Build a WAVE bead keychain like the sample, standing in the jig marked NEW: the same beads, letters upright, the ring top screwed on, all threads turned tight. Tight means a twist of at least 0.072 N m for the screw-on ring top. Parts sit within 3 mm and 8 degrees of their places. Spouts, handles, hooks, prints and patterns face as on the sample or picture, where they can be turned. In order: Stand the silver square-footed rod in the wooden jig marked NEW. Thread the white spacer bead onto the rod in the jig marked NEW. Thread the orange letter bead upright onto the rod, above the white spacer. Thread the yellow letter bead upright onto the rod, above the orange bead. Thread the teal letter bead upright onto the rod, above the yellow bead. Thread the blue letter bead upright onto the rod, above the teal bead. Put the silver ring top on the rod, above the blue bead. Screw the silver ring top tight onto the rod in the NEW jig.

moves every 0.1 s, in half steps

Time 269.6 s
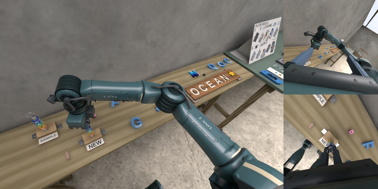C550 R456633310500600500497500600014e530588317 L446577251551507586581462455110e423636162

R500500500500502500500
hold
R500500500500502500526
hold
hold
hold
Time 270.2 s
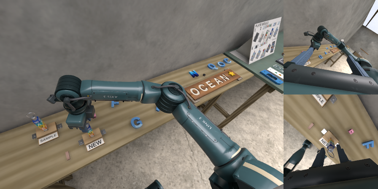C550 R456633310500600500498500600040e530588318 L446577251551507586581462455110e423636162

hold
hold
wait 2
R500502500500496506504
R498504499498492512500
R498506501496486522500
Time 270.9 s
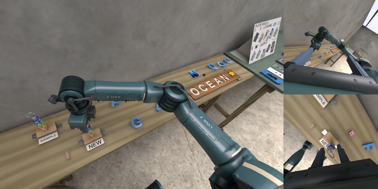C550 R456633310496600500496500600040e532589319 L446577251551507586581462455110e423636162

R496508501494482527500
R496508499493480531500
R497508497492478533500
R496508499494478534500
R496510499492480533500
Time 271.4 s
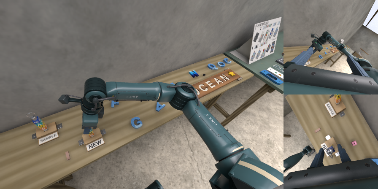C550 R455635310470595491477502597044e544597326 L446577251551507586581462455110e423636162

R497514497492480533500
R497518497490482535500
R496522499490482535500
R496526499490484535492
R497536497488484534500
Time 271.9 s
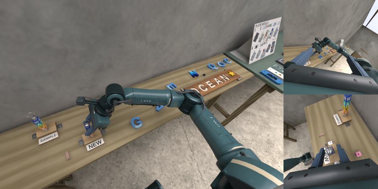C550 R454641309443578475460500592036e557609329 L446577251551507586581462455110e423636162

R499542498486486533500
R499544498485488531500
R498540499485490529500
R498530499489492522500
R499520502494496513500
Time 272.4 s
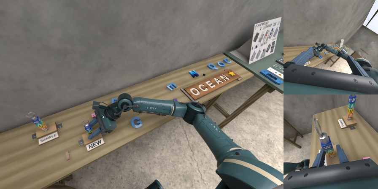C550 R453651308429559461451500587036e567625327 L446577251551507586581462455110e423636162

R500508500498498506500
hold
hold
R500500500500500500479
hold
hold
